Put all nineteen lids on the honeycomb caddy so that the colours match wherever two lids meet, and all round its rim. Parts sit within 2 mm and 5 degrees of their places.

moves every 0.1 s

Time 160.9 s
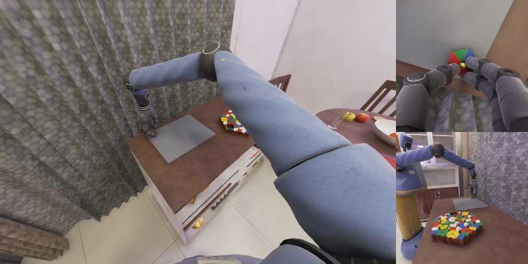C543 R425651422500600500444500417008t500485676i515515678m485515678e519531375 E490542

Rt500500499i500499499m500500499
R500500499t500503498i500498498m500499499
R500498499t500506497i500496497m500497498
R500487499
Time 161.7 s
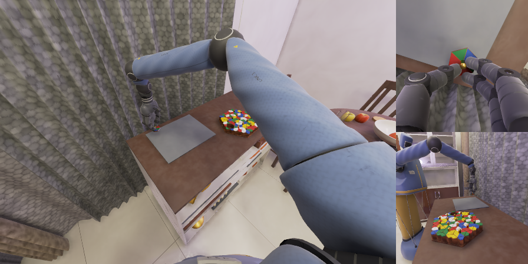C543 R432639423500600500444500417002t500488675i515515678m485510676e527522376 E490542

R559486506499501500500e554487507
R565496508499501500500m500499500
R565499507499501500500
R565499506499501500500
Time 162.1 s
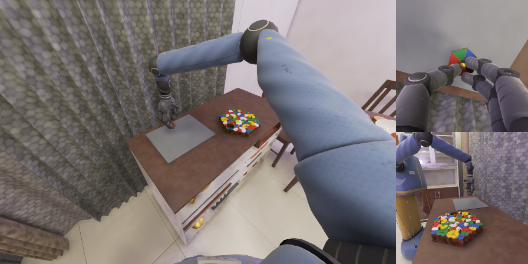C543 R461636427499600500443499418002t500488676i515515678m485509676e552517379 E490542

R564498506499501500500e554498500
R564498507e551496497
R564498507499502499500e550498495
R565499507e550501494
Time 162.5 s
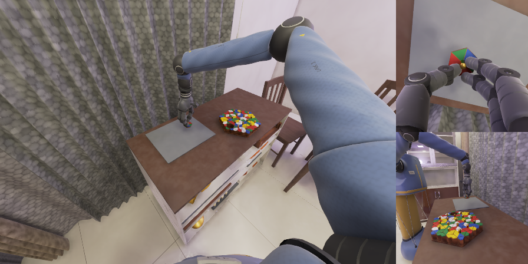C543 R488635430499600499441499419002t500488676i515515678m485509676e576515378 E490542

R564499507499501500500e549501492
R564498506499501500500e548500490
R564498507e547501488
R564498507e544501487
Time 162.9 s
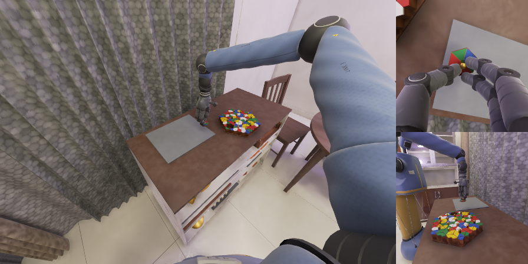C543 R516636433499600498440498420002t500488676i515515678m485509676e597514373 E490542

R564499507499501500500e542502486
R564498507499502500500e540501485
R563498506
R559498506500501499500
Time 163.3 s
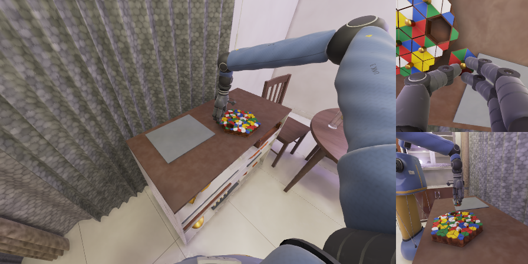C543 R543635437498600497439496421002t500488676i515515678m485509676e616514366 E490542

R552499505
R539500504
R526503502e511503495
R513505500
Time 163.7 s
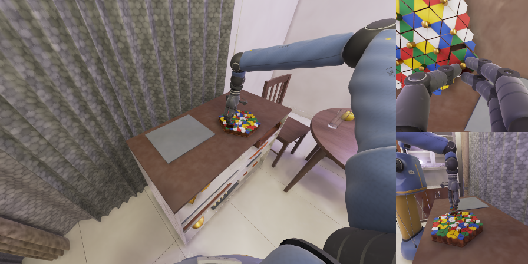C543 R558637439498600497439496421002t500488676i515515678m485509676e625516361 E490542

R503505499
R499503499500501500500
hold
hold
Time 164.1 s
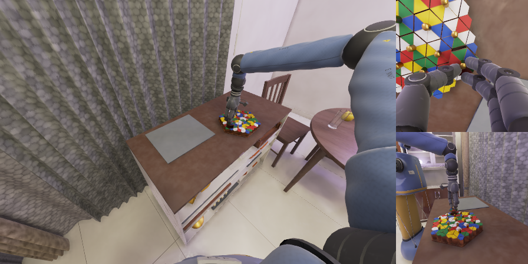C543 R558639439498600497438496422002t500488676i515515678m485509676e626516361 E490542

hold
hold
hold
R498498499i500492497
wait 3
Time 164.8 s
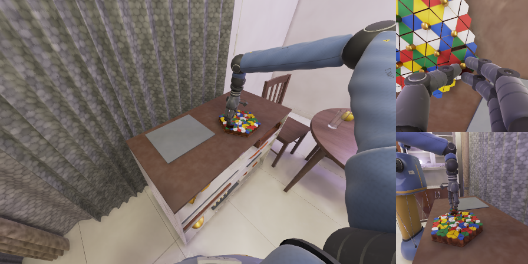C543 R558638439498600497438496422002t500488676i515514678m485509676e626516361 E490542

R499508499500499499500
R499518499500498499500
R499519499
R500511499t500504499i500494498
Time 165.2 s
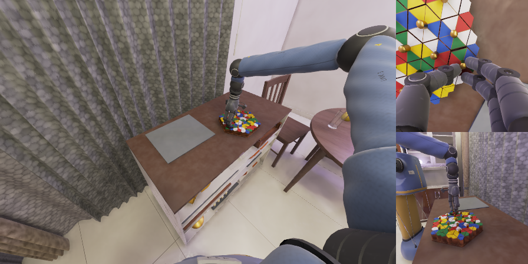C543 R558644439499600496439496421002t500488676i515514678m485509676e625519363 E490542

R500505498t500501500i500498500
R499503497t500499500i500501500m500501500
Rt500498500i500502500m500503500
Rt500497499i500504499m500504500
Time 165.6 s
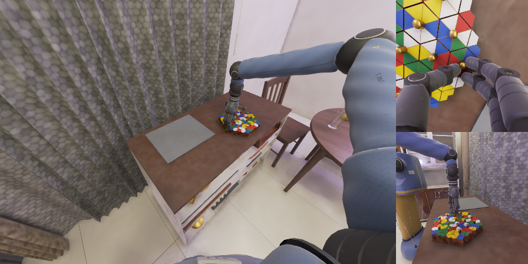C543 R558646438499600497439497420004t500486676i515516678m485510676e625521363 E490542

Rt500497500i500504500m500504500
Rt500497500i500502500
R499499499t500497500
hold
Rt500497501
R500499499
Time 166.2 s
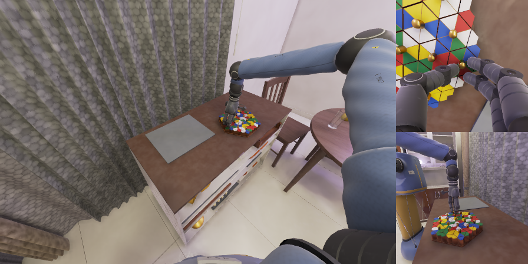C543 R558647438499600497439497421010t500483675i515518678m485514676e625521363 E490542

hold
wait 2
R500490499t500498501
R500478499t500492501i500504500m500506500e499490498
R499464499t500486501i500512500m500515501e498481496
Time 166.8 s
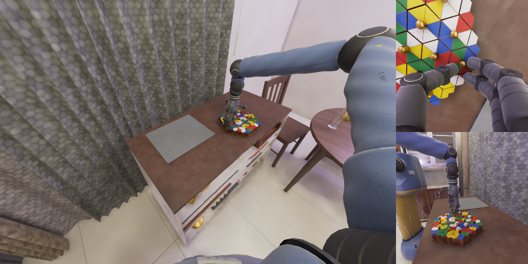C543 R558643438499600497439497421014t500480676i515519678m485514676e625519362 E490542

R499455499m500515501
R499451499m500512501
R500451499m500506501
R500451500
